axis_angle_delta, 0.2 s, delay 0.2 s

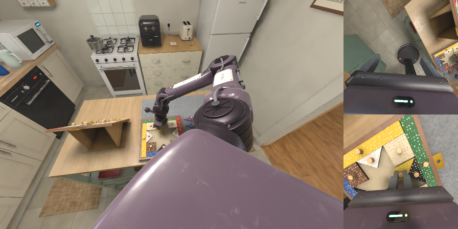R 392 -361 44, 16 5 -99, 30 -95 0, 13. L 510 222 452, 0 0 -100, 0 -100 0, 110. Base. Head -57 52. Camera 96 -64 719, 33 -51 -79, -84 -54 0

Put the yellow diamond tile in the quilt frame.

right position: 0.2 -0.1 -0.2; gripper: 3.2
left position: 0.0 0.0 0.0; rotation: -0.91 0.41 -0.03 0.1
base: 0.0 0.0 0.0
